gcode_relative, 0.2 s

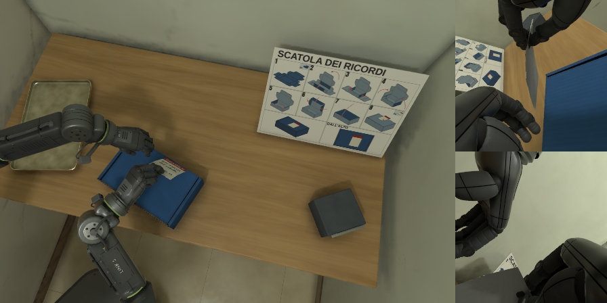R 650 65 988, 78 -20 -59, 62 27 74, 0, tips 12 35 104, 18 43 105, 4 42 105, -9 37 47, -18 35 43. L 651 165 931, 1 -1 -100, -69 73 -2, 26, tips 13 -21 105, 18 -59 105, 4 -59 105, -11 -59 102, -23 -61 92. Base. Camera 620 -225 1769, 23 24 -94, 69 -72 -1

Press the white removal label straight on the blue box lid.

M100 (base) -16.2 38.4 -0.9
